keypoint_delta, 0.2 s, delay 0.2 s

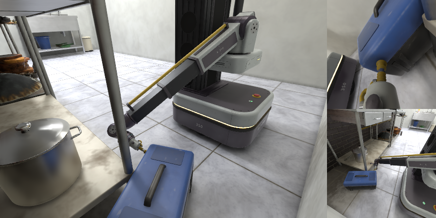R -90 528 566, 82 32 -48, -57 52 -63, 40. Camera 669, -1 47 88, 100 3 0

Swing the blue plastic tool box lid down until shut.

R488462537477527465458518478
